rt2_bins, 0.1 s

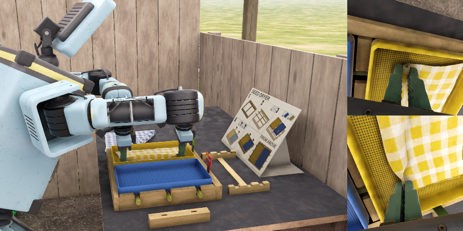R 540 -210 67, 12 22 -97, 41 88 25, 2. L 337 -111 65, 11 23 -97, 41 88 26, 10. Base. Camera -304 -1219 600, 60 75 -28, 78 -62 1

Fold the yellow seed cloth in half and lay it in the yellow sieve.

0 128 128 128 128 128 129 252 128 128 128 128 128 128 243 128 128 128
